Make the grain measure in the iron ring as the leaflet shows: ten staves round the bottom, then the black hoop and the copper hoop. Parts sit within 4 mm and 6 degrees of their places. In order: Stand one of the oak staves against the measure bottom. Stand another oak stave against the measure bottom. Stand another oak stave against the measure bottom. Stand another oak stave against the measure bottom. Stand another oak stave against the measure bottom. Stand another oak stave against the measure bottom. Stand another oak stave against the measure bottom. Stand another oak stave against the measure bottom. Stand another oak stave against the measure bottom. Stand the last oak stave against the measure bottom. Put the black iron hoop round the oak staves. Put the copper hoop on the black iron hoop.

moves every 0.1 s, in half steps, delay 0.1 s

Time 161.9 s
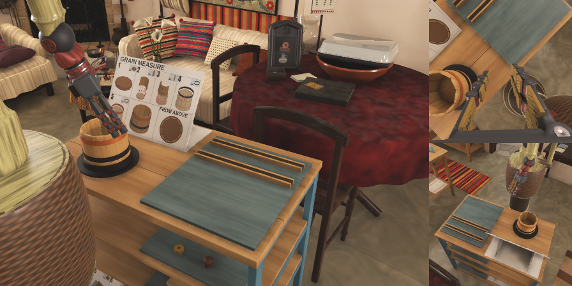C531 R432629490537592511529500404044e398465452

hold
hold
hold
hold
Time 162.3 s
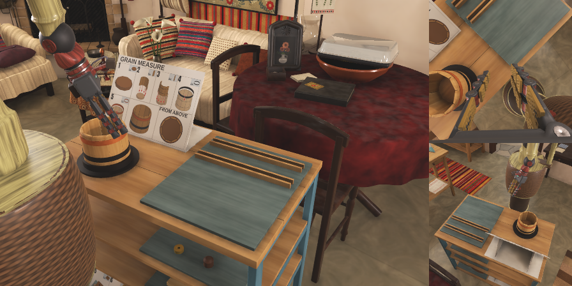C531 R432629490537592510528499404044e398465452

hold
hold
hold
hold
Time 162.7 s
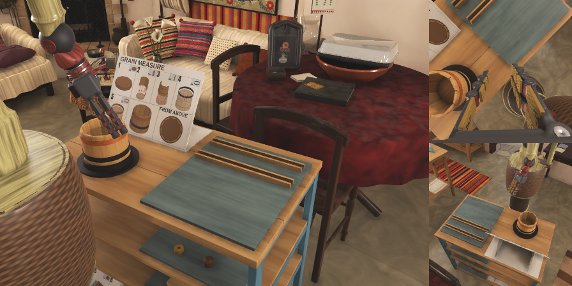C531 R432629490537592510528499404044e398465452

hold
hold
hold
hold
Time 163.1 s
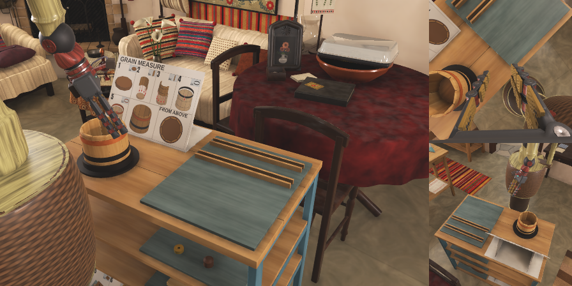C531 R432629490537592510528499404044e398465452

done
